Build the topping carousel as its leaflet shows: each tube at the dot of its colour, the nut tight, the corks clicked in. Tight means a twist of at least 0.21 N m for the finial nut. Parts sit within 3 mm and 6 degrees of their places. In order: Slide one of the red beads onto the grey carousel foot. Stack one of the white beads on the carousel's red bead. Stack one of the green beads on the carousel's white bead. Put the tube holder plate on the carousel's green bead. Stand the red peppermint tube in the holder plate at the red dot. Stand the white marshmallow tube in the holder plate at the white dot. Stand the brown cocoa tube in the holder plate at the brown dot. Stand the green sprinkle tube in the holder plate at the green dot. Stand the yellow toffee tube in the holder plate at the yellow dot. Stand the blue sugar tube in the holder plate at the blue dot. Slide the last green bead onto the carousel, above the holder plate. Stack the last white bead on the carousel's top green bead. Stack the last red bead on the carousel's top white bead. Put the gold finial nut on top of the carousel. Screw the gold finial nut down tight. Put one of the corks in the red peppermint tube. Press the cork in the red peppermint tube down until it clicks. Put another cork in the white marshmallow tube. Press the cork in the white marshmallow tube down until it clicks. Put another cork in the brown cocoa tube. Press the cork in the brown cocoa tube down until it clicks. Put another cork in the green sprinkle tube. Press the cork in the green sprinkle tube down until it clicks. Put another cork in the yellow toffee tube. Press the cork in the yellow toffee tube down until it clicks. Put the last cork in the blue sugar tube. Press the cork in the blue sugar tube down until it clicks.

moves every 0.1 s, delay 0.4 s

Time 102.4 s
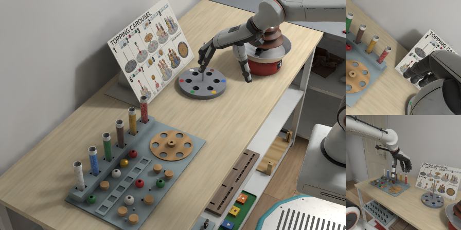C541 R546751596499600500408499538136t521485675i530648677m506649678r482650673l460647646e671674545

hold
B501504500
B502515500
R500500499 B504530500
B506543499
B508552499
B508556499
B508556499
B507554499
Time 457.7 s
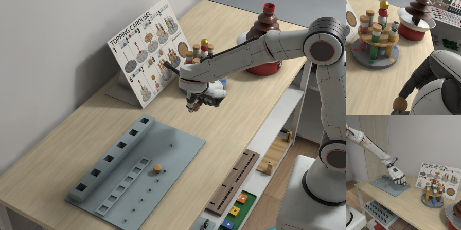C541 R524787603478596519569501572012t521544676i522590678m509564589r486560579l469559572e600676527

R518485546501504500500
R518484547501504500500
R517484545502503500500
R516486542502503500500
R515488538502503500500
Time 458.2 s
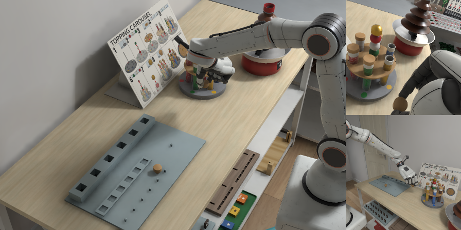C541 R534780629479596521573501568012t521544676i522590678m509564589r486560579l469559572e601677534

R511493528
R507498516
R502500506501501500500
R501500502
hold
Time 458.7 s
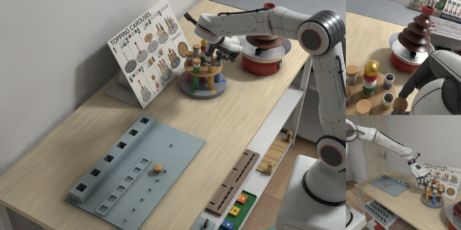C541 R542773650480596522577501564012t521544676i522590678m509564589r486560579l469559572e600679542

R500499499501500500500
hold
R500499500t500510498i501491498r499501500
R497501503t501513497i502488497
R494503507i502487497
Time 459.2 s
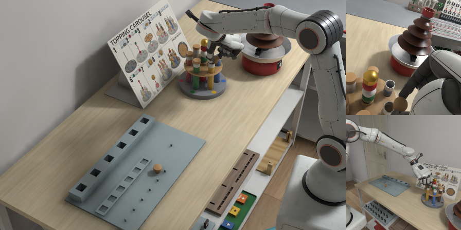C541 R542774652481595523577500564012t521544676i522590678m509564589r486560579l469559572e600679543

R494503507
R495502506
R497502503
R500504501
R501505499
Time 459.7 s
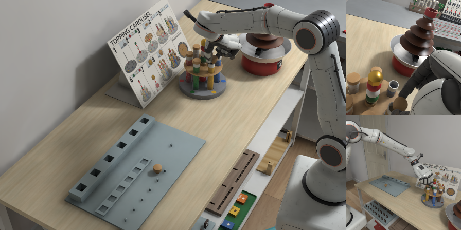C541 R540775654481595523577500564011t521545676i522590678m509564589r485561580l469559572e598681545

R501505499
R501504499
R501503499
hold
hold
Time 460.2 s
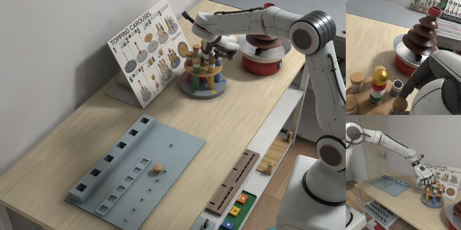C541 R539777655481595523577500564011t521545676i522590678m509564589r485561580l469559572e596682546

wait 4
R500499498
hold
R501499499
hold
Rt501509498i501490498
Rt500503499i500497499
